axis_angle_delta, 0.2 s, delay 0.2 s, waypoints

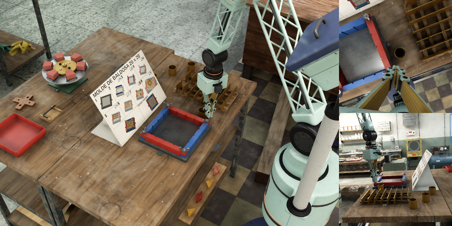R 533 -135 87, 0 1 -100, -48 -88 -1, 0. Base. Camera -55 1171 1403, 39 -62 -68, -85 -53 0

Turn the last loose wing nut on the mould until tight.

position: -2.9 4.0 0.0; rotation: -0.04 0.00 1.00 14.1
base: 0.0 -0.1 0.0
